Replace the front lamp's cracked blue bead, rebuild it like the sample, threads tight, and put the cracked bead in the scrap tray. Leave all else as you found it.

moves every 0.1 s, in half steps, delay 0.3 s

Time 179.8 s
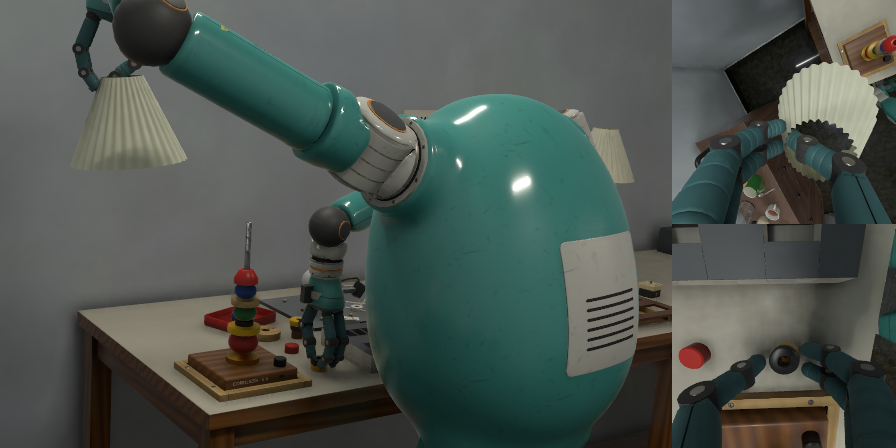C511 R503644670500600500556500417036t500473645i512525646m488526646e552566723 L417523610479598498597521509000t500509645i512494646m488494646e446502549

Rt500504500
Rt500504500i500495500m500495500
Rt500504500i500495500m500495500
Rt500504500i500495500m500495500
Rt500504500i500495500m500495500
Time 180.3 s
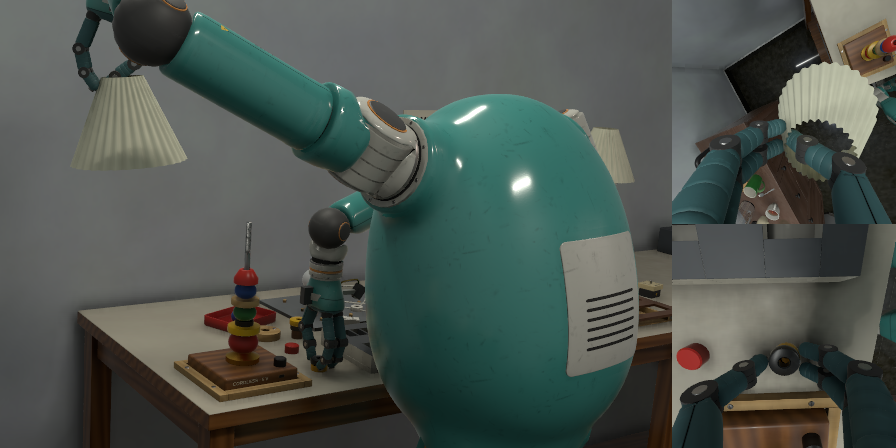C511 R503644670500600500556500417030t500476645i512522646m488523646e552566723 L417523610479598498597521509000t500509645i512494646m488494646e446502549

Rt500501500i500499500m500499500
Rt500504499i500497499m500498499
Rt500507497i500495498m500496498
Rt500509497i500494498m500494498
hold
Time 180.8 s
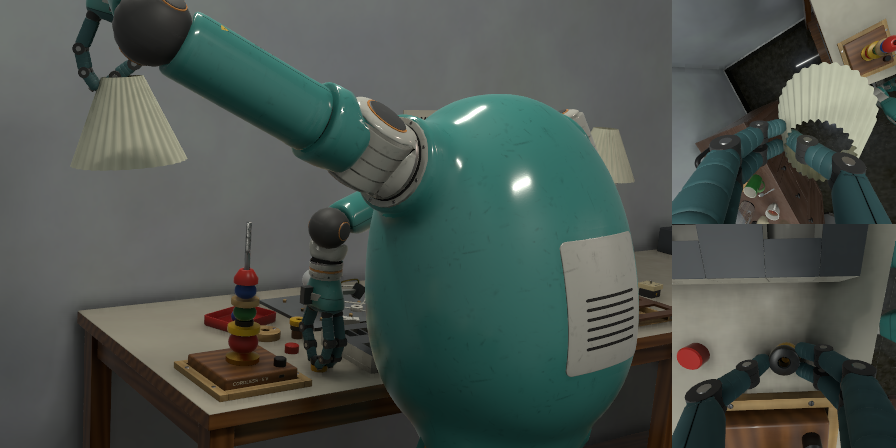C511 R503644670500600500556500417024t500477646i512519647m488519647e552566723 L417523610479598498597521509000t500509645i512494646m488494646e446502549

Ri500493498m500494498
hold
hold
R500490500
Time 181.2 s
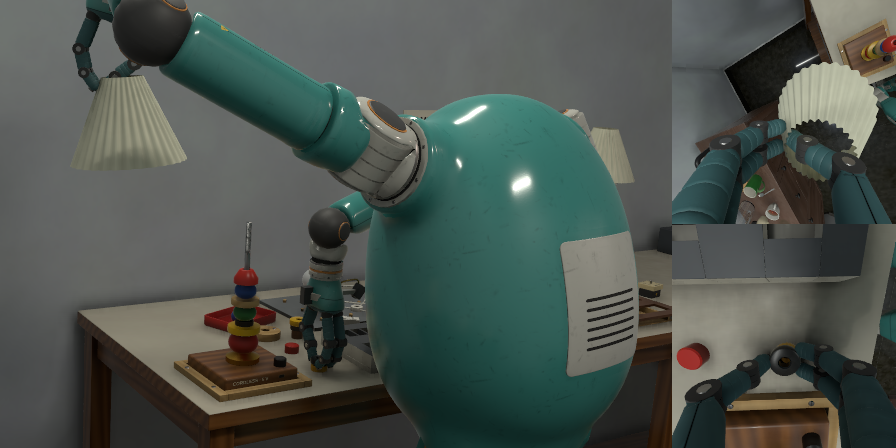C511 R503644670500600500556500417023t500479645i512519647m488519646e552566723 L416523610479598498597521509000t500509645i512494646m488494646e446502549

R500476500
R500458500
R500444500
R494422498
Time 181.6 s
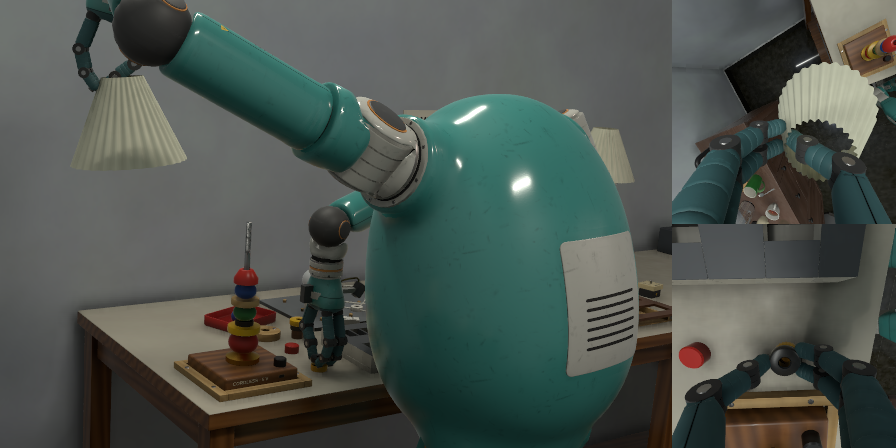C511 R503642670500600500556500417023t500479645i512519647m488519646e552566723 L416523610479598498597521509000t500509645i512494646m488494646e446502549

R489404494500496497500
R480390490501492498500
R474386485500490500500e473426493
R471384486500490500500
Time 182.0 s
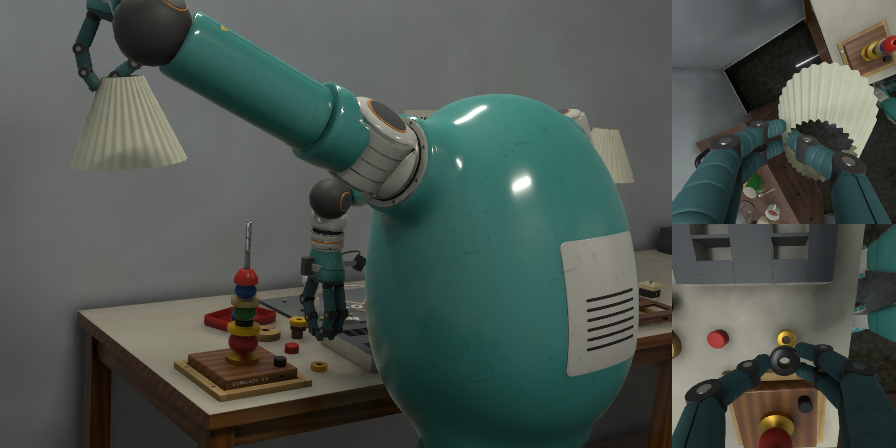C511 R502628670499600500556500417023t500479645i512519647m488519646e551559725 L417523610479598498597521509000t500509645i512494646m488494646e446502549

R470382487500490500500
R471382486500490500500
R469384485500490500500
R463390483501490498500
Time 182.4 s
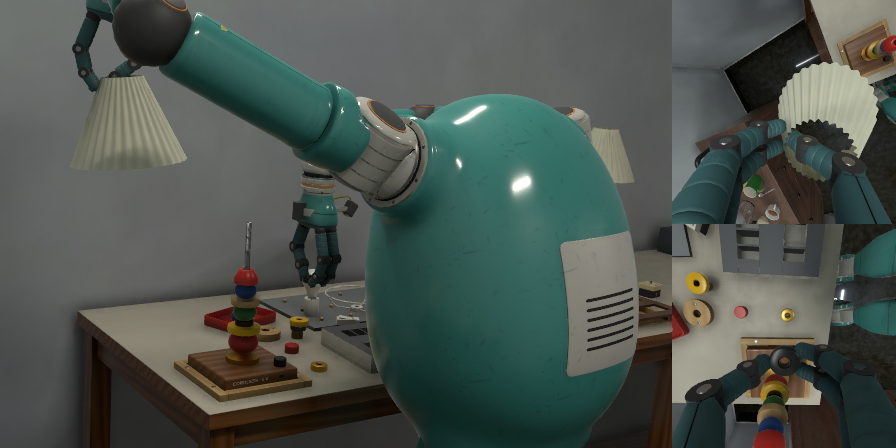C511 R496603667500600500562500421023t500479645i512519647m488519646e546544724 L416523610479598498597521509000t500509645i512494646m488494646e446502549

R454400478501490498500
R437430471
R423460466500498500500
R425486467
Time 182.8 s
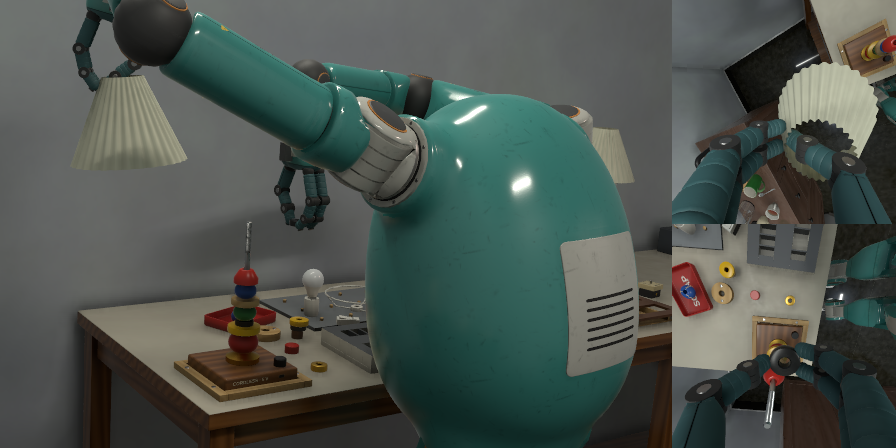C511 R489578664500600500567500426023t500479645i512519647m488519646e541530718 L417523610479598498597521509000t500509645i512494646m488494646e446502549

R436500472e465492447
R460520483e480502470
R485532494
R496532499499500502500
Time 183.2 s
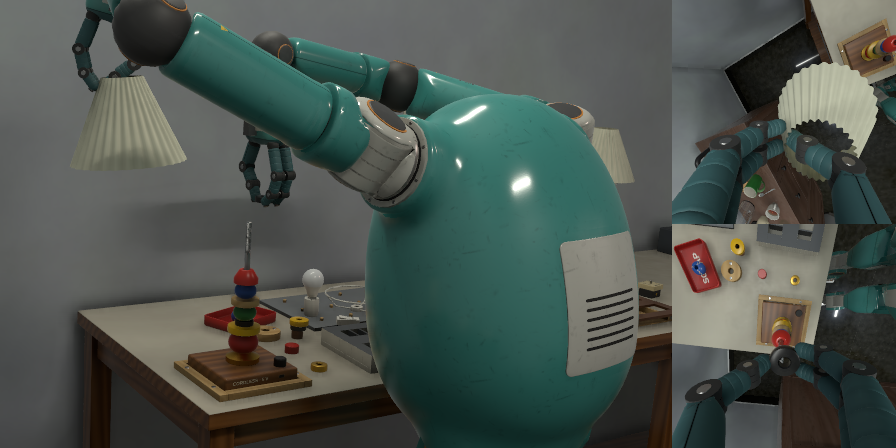C511 R475570658501600500569500427023t500479645i512519647m488519646e531524705 L416523610479598498597521509000t500509645i512494646m488494646e446502549

R500522500
R500512500
hold
R500500500
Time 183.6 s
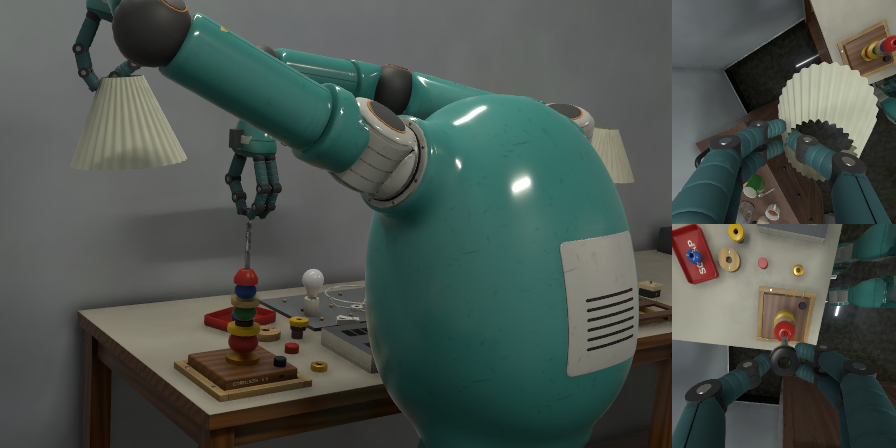C511 R470576655500600500569500427023t500479645i512519647m488519646e527526701 L417523610479598498597521509000t500509645i512494646m488494646e446503549

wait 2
R500502500
hold
R500504500
R501506498
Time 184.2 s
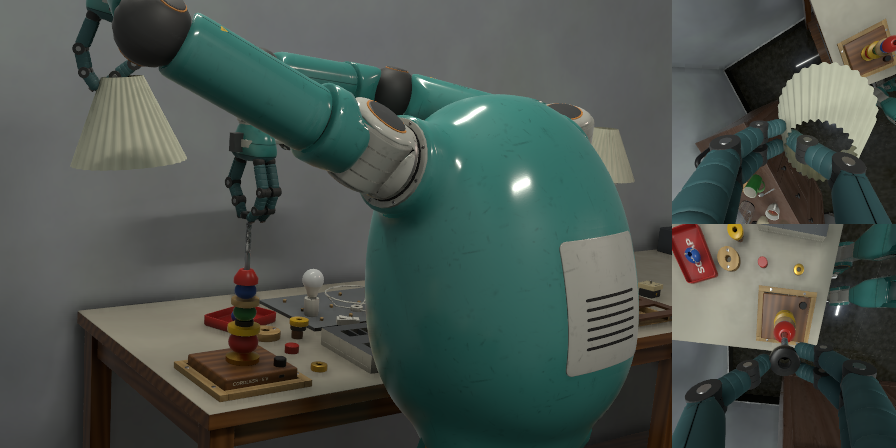C511 R470577655500600500569500427023t500479645i512519647m488519646e528526701 L417523610479598498597521509000t500509645i512494646m488494646e446503549

R501506498
R500506500
hold
R500506500
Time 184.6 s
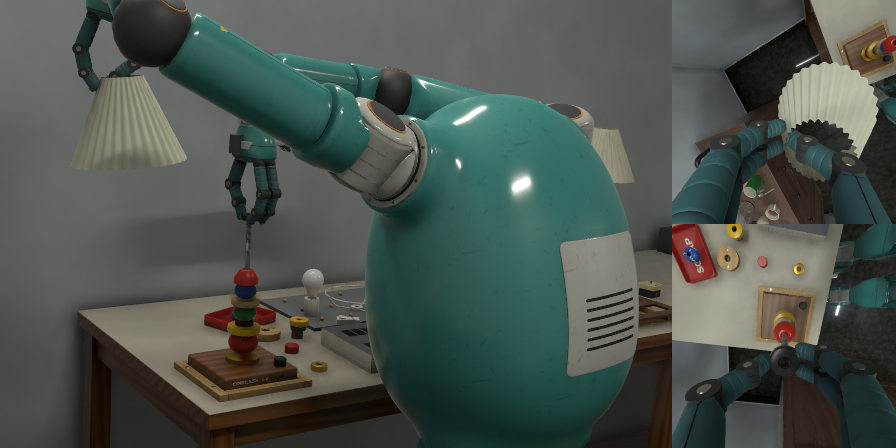C511 R470578655500600500569500427023t500479645i512519647m488519646e528527701 L416523610479598498597521509000t500509645i512494646m488494646e446503549

R500506500
R500506500
hold
hold
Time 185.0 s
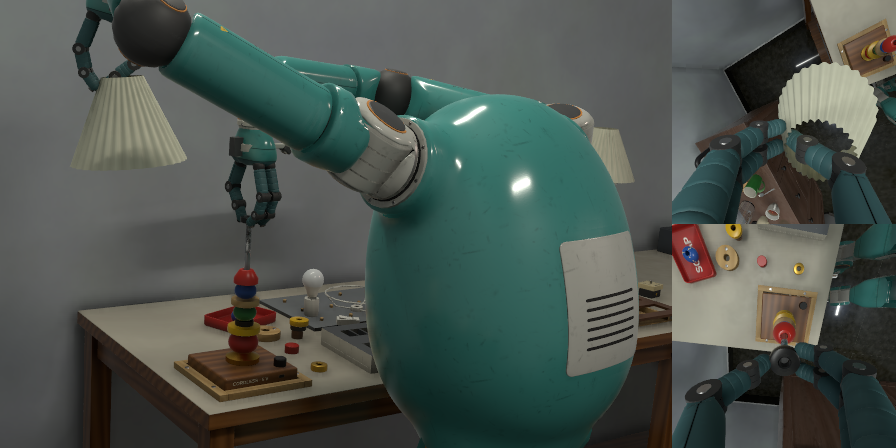C511 R470579655500600500569500427023t500479645i512519647m488518646e527528702 L417523610479598498597521509000t500509645i512494646m488494646e446503549

hold
R500514500
R500530500
R502542501
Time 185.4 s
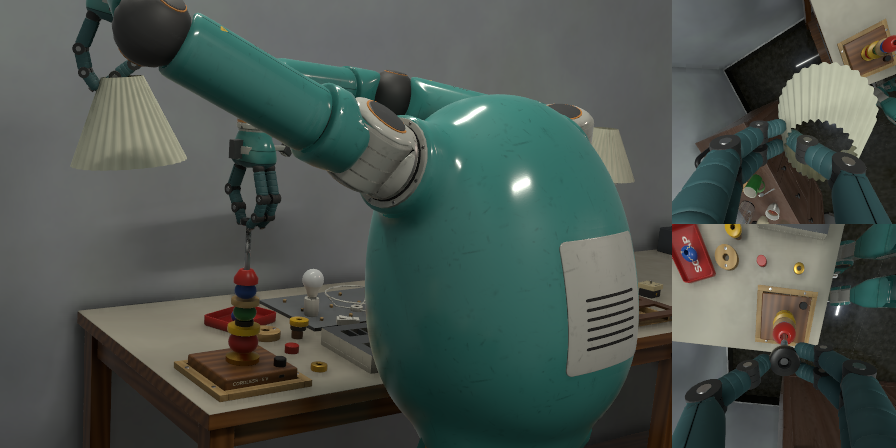C511 R470580655500600500569500427023t500479645i512519647m488518646e527528702 L416523610479598498597521509000t500509645i512494646m488494646e446503549

R500544500
R500544500
R500544500
R500540500
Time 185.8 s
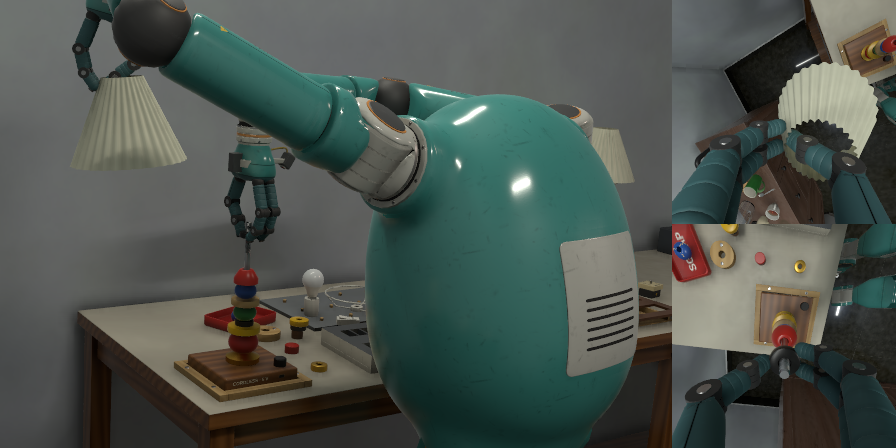C511 R470587655500600500569500427023t500479645i512519647m488518646e527531702 L416523610479598498597521509000t500509645i512494646m488494646e446503549

R500534500
R502524501
R502516501t500506498i500494498m500496499
R500510500t500502500i500498500m500499500
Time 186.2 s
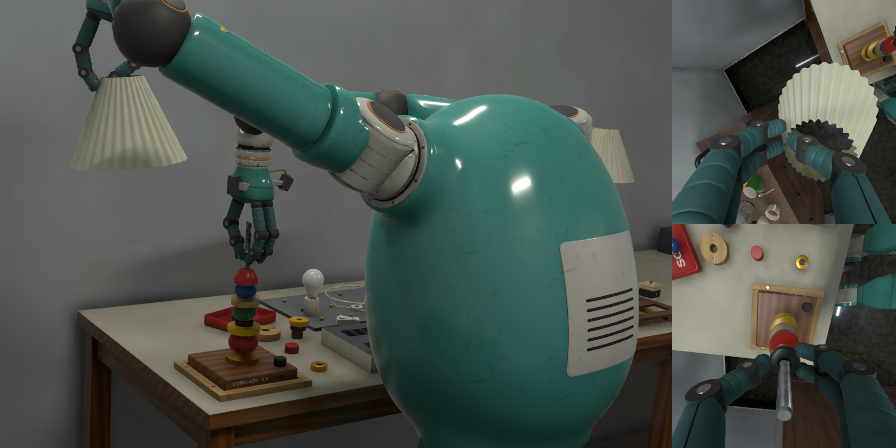C511 R470596655500600500569500427023t500479645i512519647m488518646e527537702 L416523610479598498597521509000t500509645i512494646m488494646e446503549

Rt500499500i500501500m500501500
Rt500498500i500502500m500502500
Rt500497500i500504500m500503500
Rt500496500i500504500m500504500
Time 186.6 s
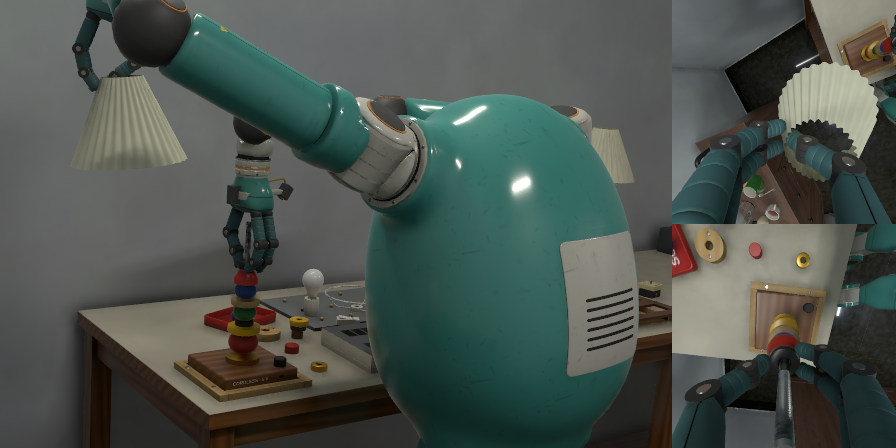C511 R470599655500600500569500427023t500478645i512519647m488519646e527539702 L416523610479598498597521509000t500509645i512494646m488494646e446503549

hold
Rt500499500i500504500m500504500
hold
Rt500499500
